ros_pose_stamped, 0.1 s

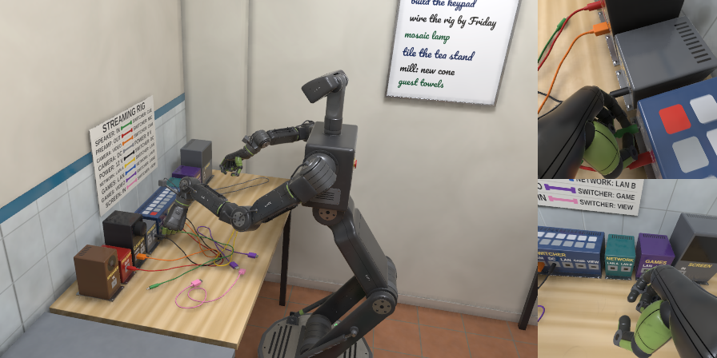R 470 -209 957, 13 46 -88, 95 -31 -1, 11, tips 17 28 106, 17 65 108, 7 43 74, -10 40 66, -21 39 59. L 636 113 833, 44 -29 -85, 5 -93 35, 0, tips 16 -35 106, 19 -54 108, 7 -45 63, -10 -43 56, -22 -41 51. Base. Camera -81 1621 1826, 18 -89 -42, -98 -21 4
right_pose: {position: {x: 0.4704, y: -0.2094, z: 0.9573}, orientation: {x: -0.784, y: -0.569, z: -0.196, w: 0.152}}
right_gripper: {position: 0.0110}
right_thumb: {thumb_x: 0.0174, thumb_y: 0.0284, thumb_z: 0.1065}
right_index: {index_x: 0.0174, index_y: 0.0653, index_z: 0.1080}
right_middle: {middle_x: 0.0067, middle_y: 0.0434, middle_z: 0.0743}
right_ring: {ring_x: -0.0096, ring_y: 0.0402, ring_z: 0.0660}
right_little: {little_x: -0.0211, little_y: 0.0391, little_z: 0.0593}
left_pose: {position: {x: 0.6356, y: 0.1128, z: 0.8334}, orientation: {x: 0.959, y: 0.066, z: 0.218, w: 0.169}}
left_gripper: {position: 0.0001}
left_thumb: {thumb_x: 0.0165, thumb_y: -0.0346, thumb_z: 0.1061}
left_index: {index_x: 0.0189, index_y: -0.0542, index_z: 0.1081}
left_middle: {middle_x: 0.0067, middle_y: -0.0452, middle_z: 0.0626}
left_ring: {ring_x: -0.0103, ring_y: -0.0429, ring_z: 0.0561}
left_little: {little_x: -0.0219, little_y: -0.0414, little_z: 0.0507}
base: {forward: 0.0000, left: 0.0000, turn_left: 0.000}

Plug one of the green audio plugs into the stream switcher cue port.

right_pose: {position: {x: 0.4709, y: -0.2093, z: 0.9571}, orientation: {x: -0.784, y: -0.569, z: -0.196, w: 0.152}}
right_gripper: {position: 0.0111}
right_thumb: {thumb_x: 0.0172, thumb_y: 0.0282, thumb_z: 0.1066}
right_index: {index_x: 0.0171, index_y: 0.0653, index_z: 0.1080}
right_middle: {middle_x: 0.0066, middle_y: 0.0437, middle_z: 0.0740}
right_ring: {ring_x: -0.0104, ring_y: 0.0404, ring_z: 0.0655}
right_little: {little_x: -0.0208, little_y: 0.0393, little_z: 0.0591}
left_pose: {position: {x: 0.6446, y: 0.1112, z: 0.8353}, orientation: {x: 0.958, y: 0.073, z: 0.220, w: 0.167}}
left_gripper: {position: 0.0000}
left_thumb: {thumb_x: 0.0204, thumb_y: -0.0547, thumb_z: 0.0940}
left_index: {index_x: 0.0238, index_y: -0.0326, index_z: 0.0912}
left_middle: {middle_x: 0.0067, middle_y: -0.0444, middle_z: 0.0632}
left_ring: {ring_x: -0.0106, ring_y: -0.0424, ring_z: 0.0557}
left_little: {little_x: -0.0215, little_y: -0.0414, little_z: 0.0507}
base: {forward: -0.0001, left: 0.0000, turn_left: 0.000}
